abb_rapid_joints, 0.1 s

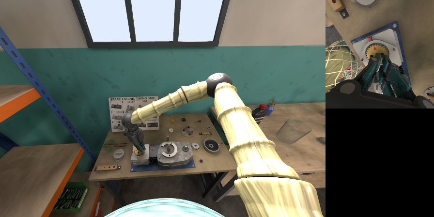R joints 102 12 65 109 -78 -75 -140, 554 107 929, -13 -16 -98, 78 -62 0, 7. Torso joints 715. Camera 136 -7 1576, 79 -6 -61, -7 -100 0
MoveAbsJ [101.6,11.8,65.5,109.2,-77.5,-74.6,-140.3], vmax, fine, tool0;
g_MoveTo 7.3;
Set_torso [714.6];

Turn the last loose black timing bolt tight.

MoveAbsJ [101.7,11.7,65.4,109.0,-77.3,-74.3,-138.9], vmax, fine, tool0;
g_MoveTo 0.2;
